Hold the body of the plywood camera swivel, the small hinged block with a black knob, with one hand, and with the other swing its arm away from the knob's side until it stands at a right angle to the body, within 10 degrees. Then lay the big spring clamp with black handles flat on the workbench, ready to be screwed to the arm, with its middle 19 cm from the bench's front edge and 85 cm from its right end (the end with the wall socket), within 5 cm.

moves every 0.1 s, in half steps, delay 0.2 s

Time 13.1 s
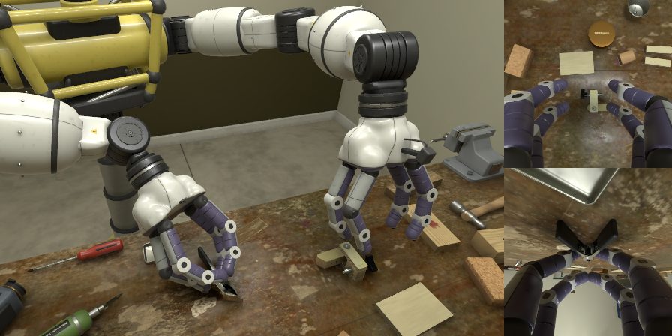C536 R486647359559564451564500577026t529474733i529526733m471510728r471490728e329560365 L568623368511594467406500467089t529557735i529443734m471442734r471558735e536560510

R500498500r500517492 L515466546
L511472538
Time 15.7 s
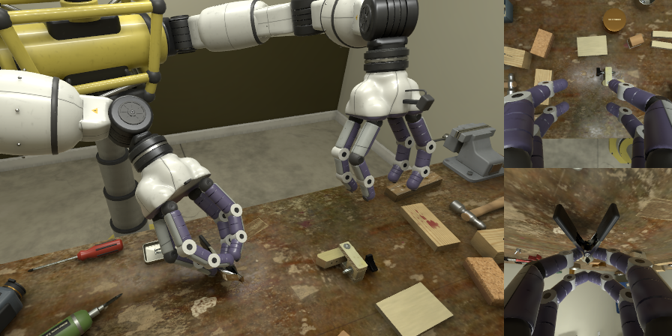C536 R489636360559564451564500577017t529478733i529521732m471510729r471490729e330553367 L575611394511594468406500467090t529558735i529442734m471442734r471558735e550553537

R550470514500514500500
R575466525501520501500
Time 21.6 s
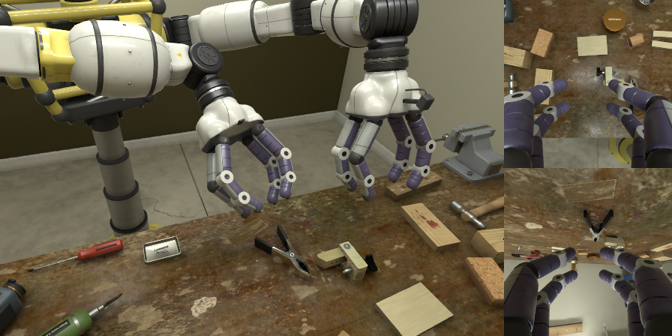C536 R510620388545564438581500558052t529461734i529539734m471539735r471462735e368544390 L575611394511594468406500467090t529558735i529442734m471442734r471558735e550553536

done
